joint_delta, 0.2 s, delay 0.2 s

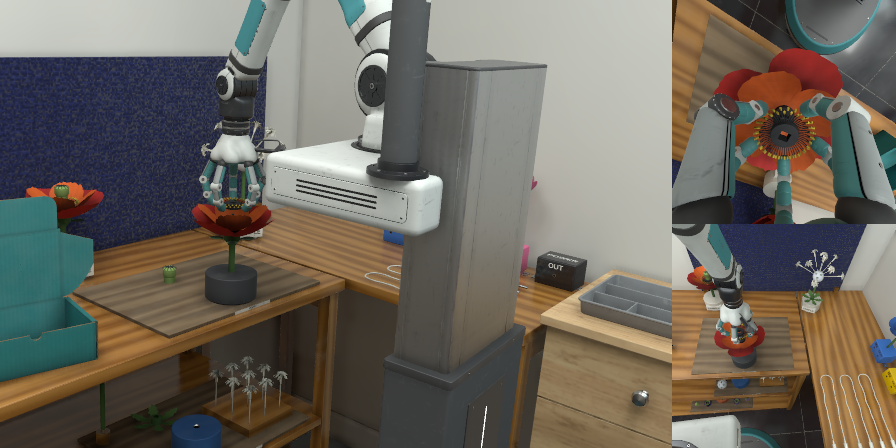R joints 12 31 118 0 30 -75, 509 -92 232, 0 0 -100, 46 89 0, 71, tips 0 -43 146, 41 -13 146, 25 35 146, -26 35 146, -40 -13 146. Torso joints 864. Camera -601 1117 641, 55 -79 -26, -81 -58 6

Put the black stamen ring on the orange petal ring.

R501528494500478499486t500503499i497501499m497497499r503496499l502502499
